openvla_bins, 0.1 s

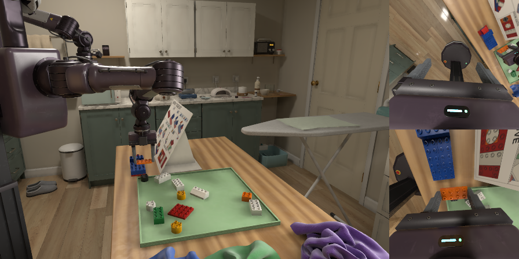R -213 127 1107, 1 96 26, 97 -7 22, 63. L -487 -194 1201, 1 96 27, 87 13 -48, 110. Base. Camera 497, -1 -96 -27

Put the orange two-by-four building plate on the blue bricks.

120 128 135 128 127 127 126 128 128 128 128 128 128 255 128 128 128
